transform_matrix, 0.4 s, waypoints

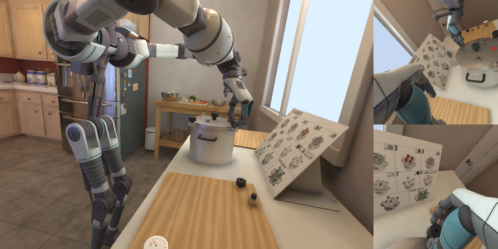R 708 -146 1068, -12 14 -98, 56 -81 -18, 31, tips 21 32 153, 34 83 154, 8 83 154. L 691 253 1150, -1 0 -100, -62 78 0, 37, tips 21 -19 154, 21 -97 155, 9 -55 93. Base. Camera 646 -895 1213, -18 96 -24, 98 20 8
right matrix: 0.817 0.565 -0.115 0.708 0.576 -0.806 0.138 -0.146 -0.015 -0.179 -0.984 1.068; gripper: 0.031; thumb: 0.021 0.032 0.153; index: 0.034 0.083 0.154; middle: 0.008 0.083 0.154
left matrix: -0.783 -0.623 -0.006 0.691 -0.623 0.783 -0.004 0.253 0.007 0.001 -1.000 1.150; gripper: 0.037; thumb: 0.021 -0.019 0.154; index: 0.021 -0.097 0.155; middle: 0.009 -0.055 0.093
base: 0.000 0.000 0.000

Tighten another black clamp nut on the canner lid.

right matrix: 0.129 0.974 -0.185 0.707 0.992 -0.126 0.023 -0.146 -0.001 -0.187 -0.982 1.067; gripper: 0.035; thumb: 0.021 0.030 0.153; index: 0.034 0.086 0.154; middle: 0.008 0.085 0.154
left matrix: -0.783 -0.623 -0.007 0.691 -0.623 0.783 -0.004 0.253 0.008 0.001 -1.000 1.150; gripper: 0.036; index: 0.021 -0.096 0.155; middle: 0.009 -0.054 0.093
